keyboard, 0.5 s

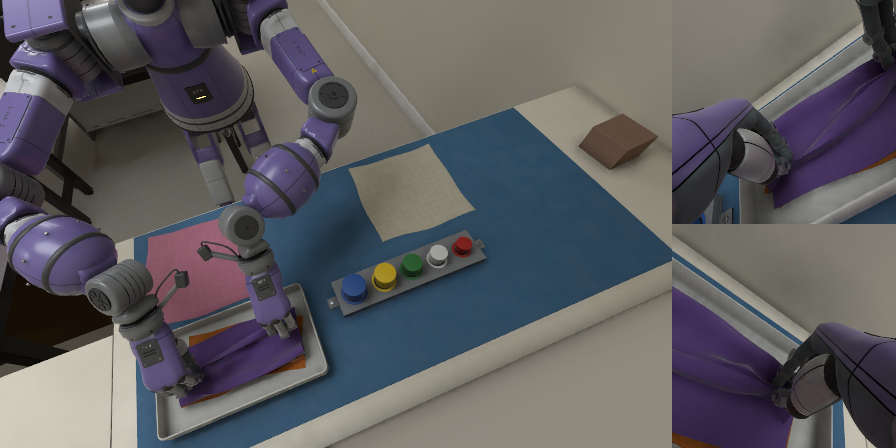R -330 637 84, 2 100 -4, 35 -4 -94, 0, tips 17 42 123, 22 57 126, 4 55 126, -12 50 121. L -179 639 181, 2 100 -4, -36 5 93, 0, tips 14 -53 121, 21 -64 125, 4 -65 124, -12 -62 122. Base. Camera 674, -7 84 53, 100 9 0

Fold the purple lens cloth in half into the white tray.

R> a5 r4 w13 L> a2 r3 w7 i1
